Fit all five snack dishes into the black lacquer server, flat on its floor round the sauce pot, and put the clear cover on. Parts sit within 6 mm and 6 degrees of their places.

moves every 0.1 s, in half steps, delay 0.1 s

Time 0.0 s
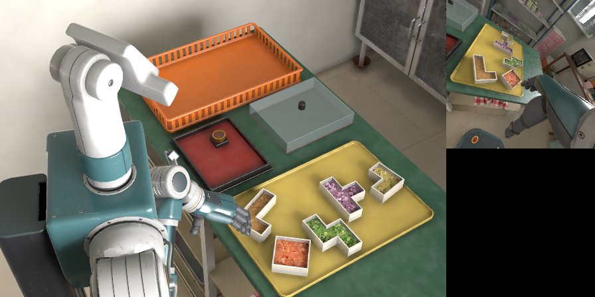C546 R488785465500600500598500518096t515488623i521606624m504606625r487607622l472604602e458776387

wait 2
Ri501500500r500489501l500498501
Ri502500500m501500500r500458494l502476507
Rm502500500r502436467l506446496
Rm502500500r503447447l507438468
Ri501500500r502475452l504460454
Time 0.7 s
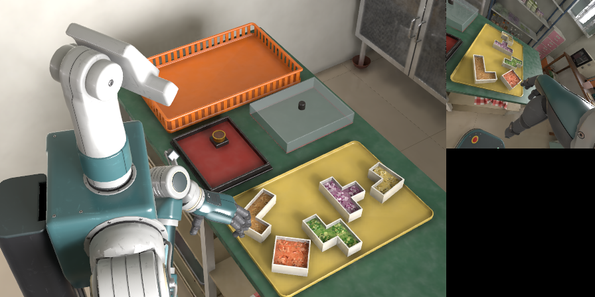C546 R488785465500600500598500518096t515488623i523605624m505606625r488565615l474579609e458776387

hold
Rl501500485
Rr500500498l501500497
Rl501500498 B500503503
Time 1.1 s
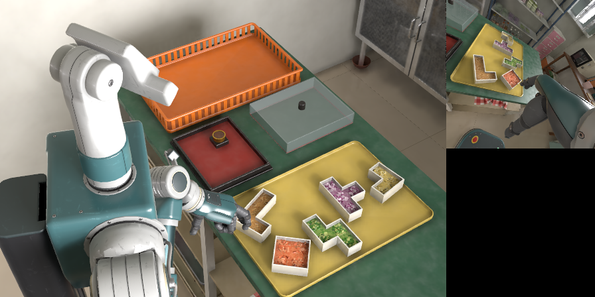C546 R488785465500600500598500518096t515488623i524605624m506606625r490540567l478539563e458776387

B502510510
Rr500500499l500500498 B503520520
Rl500500498 B504530530
B505539539
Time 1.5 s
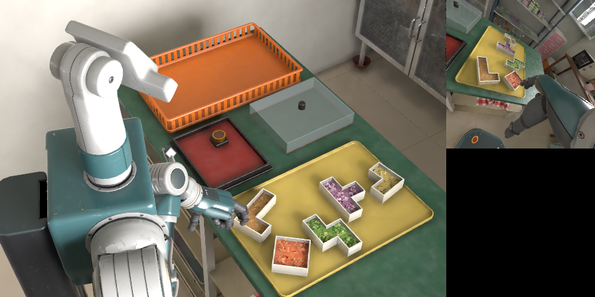C546 R486785469500600501598500521096t515488623i524605624m506606625r490540566l479539562e458776392

B506546547
B506552553
B506556558
R497500499 B507559560
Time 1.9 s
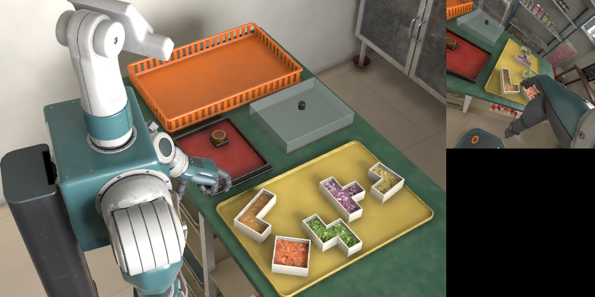C546 R476785495500600500594500534096t515488623i524605624m506606625r490540566l478539560e458776414

B507560561
B506560561
B506558559
B506553554
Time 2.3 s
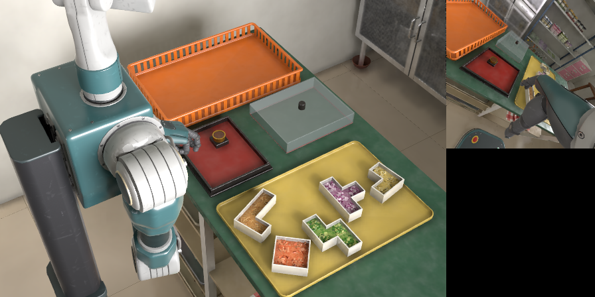C546 R456785527499600500586500550096t515488623i524605624m506606625r490540566l478539560e453776444

B506547548
B505541542
B504533534
B503524525
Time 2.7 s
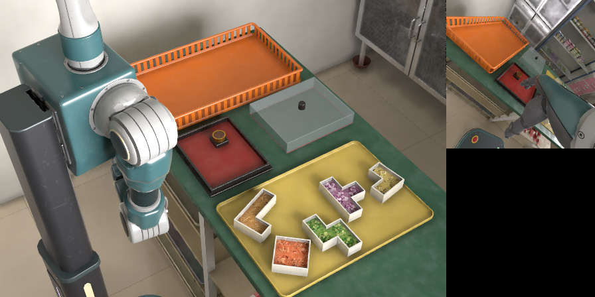C546 R435785550500600500578500563096t515488623i524605624m506606625r490540566l478539560e445776467

B502514514
hold
hold
hold
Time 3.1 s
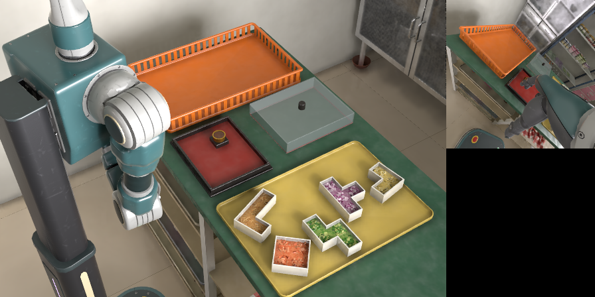C546 R427785557500600500575500567096t515488623i524605624m506606625r490540566l478539560e442776474

hold
hold
hold
hold
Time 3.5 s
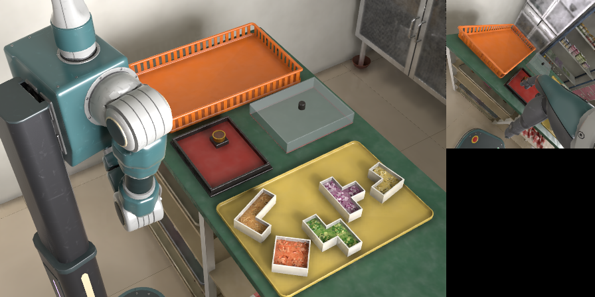C546 R428785556499600500575500566096t515488623i524605624m506606625r490540566l478539560e442776474

hold
hold
R500500500
R506502501503500498500
R513504506507500496500
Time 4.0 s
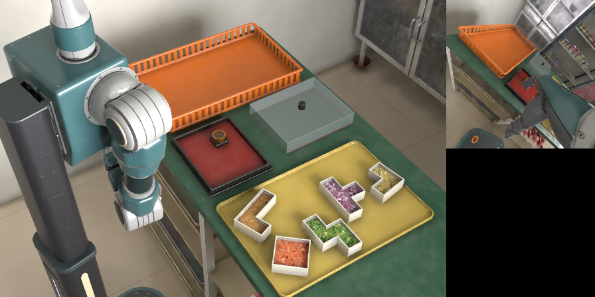C546 R428785556500600500575500567096t515488623i524605624m506606625r490540566l478539560e442776474

R521506508509500492500
R531506511514500489500
R539508513517498486500e551506487
R547508518522498486500e562504486
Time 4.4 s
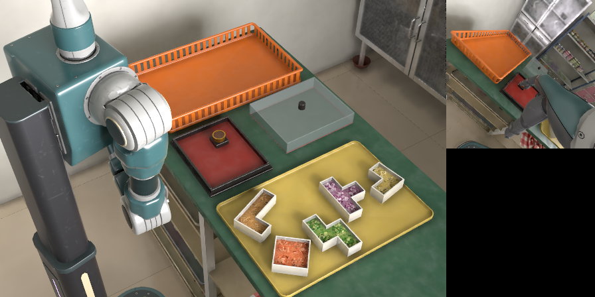C546 R433787558506599509574489566096t515488623i524605624m506606625r490540566l478539560e446777472

R555506519525496484500e569502482
R561504521528494480500e575500476
R565500520529492479500e583496473
R568496518532488480500e590488471
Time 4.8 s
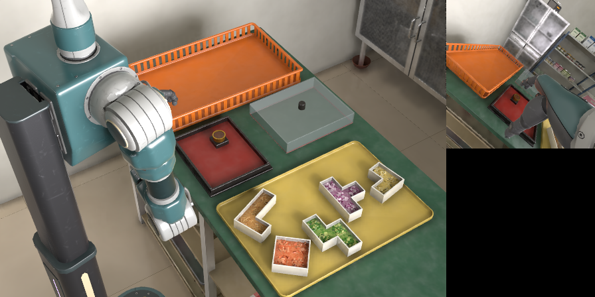C546 R446788564519594528569467565096t515488623i524605624m506606625r490540566l478539560e461778468

R572490516532484480500e597482466
R575486514531480478500e601474464
R573484510529478479500e604464462
R573482506528474480500e605452456
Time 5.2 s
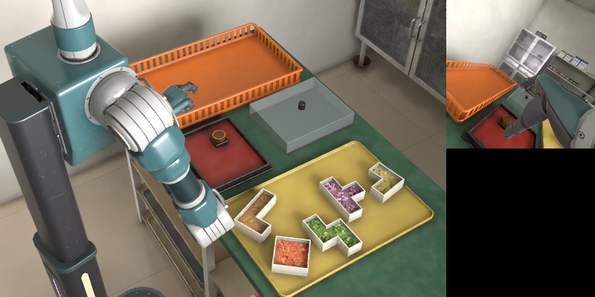C546 R463785568528581551553442562096t515488623i524605624m506606625r490540566l478539560e482774461

R573480499523470480500e605442452
R570480491519466481500e600432448
R569480482513466482500e593424445
R567484471505466482500e585414441
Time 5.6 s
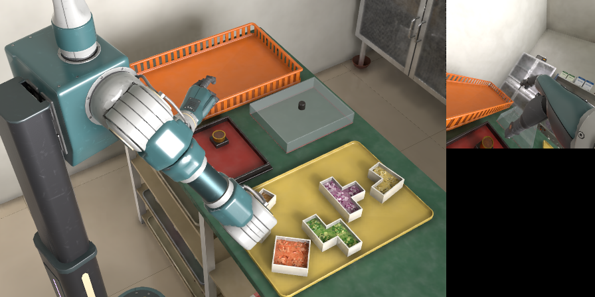C546 R479780567524568569529427561096t515488623i524605624m506606625r490540566l478539560e504762451

R568486461499466484500e575408435
R567488452494466487500e563402431
R569490441488468489500e551398427
R570492431480472491500e537396424
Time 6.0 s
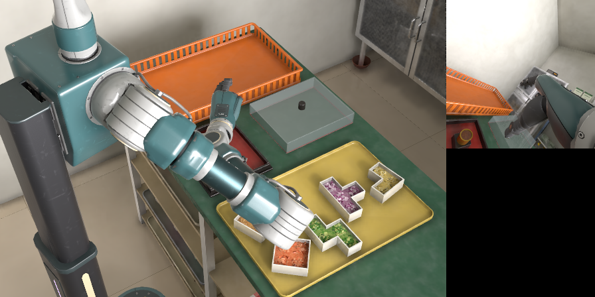C546 R494778558513567573504426567096t515488623i524605624m506606625r490540566l478539560e520742438

R572492423475478495500e522398424
R569492415473484496500e508400424
R568492406469488496500e494406423
R567492400466494498500e482412424
